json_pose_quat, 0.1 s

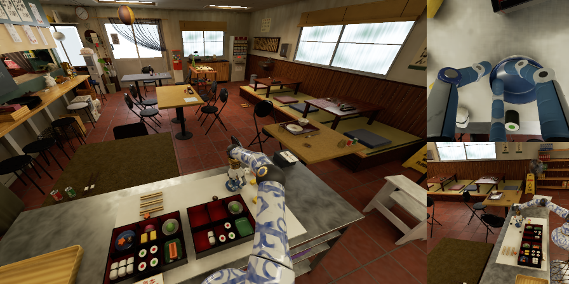R 610 -231 841, -12 -12 -99, 71 68 -17, 22, tips 0 -19 147, 16 10 146, -16 10 147. Base. Camera 25 122 1598, 79 -27 -55, -32 -95 0
{"arm": {"position": [0.610, -0.231, 0.841], "rotation": [0.031, -0.392, -0.916, 0.080], "gripper": 0.022, "thumb": [0.000, -0.019, 0.147], "index": [0.016, 0.010, 0.146], "middle": [-0.016, 0.010, 0.147]}, "base": [0.000, 0.000, 0.000]}

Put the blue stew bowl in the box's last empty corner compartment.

{"arm": {"position": [0.610, -0.232, 0.837], "rotation": [0.028, -0.387, -0.918, 0.079], "thumb": [0.000, -0.019, 0.146], "index": [0.017, 0.010, 0.146], "middle": [-0.016, 0.009, 0.146]}}
